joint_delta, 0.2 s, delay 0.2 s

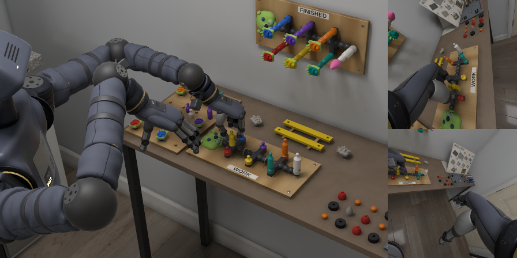R joints 125 36 -81 117 92 -97 81, 433 -88 324, 0 0 -100, 100 0 0, 96, tips 15 -12 123, 21 106 124, 4 106 125, -13 107 122, -28 104 102. L joints 83 52 -79 103 61 -69 46, 601 220 102, 0 -1 -100, -99 13 -1, 4, tips 15 -33 124, 16 -59 125, 6 -45 63, -10 -42 56, -22 -41 51. Torso joints 585. Base. Camera 485 -1261 1205, 1 81 -58, 100 -5 -7

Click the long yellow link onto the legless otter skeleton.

R499500500501500501501500 L495422482410474530500496t503480493i503517493m500500500r500500500l501501500 B500500500
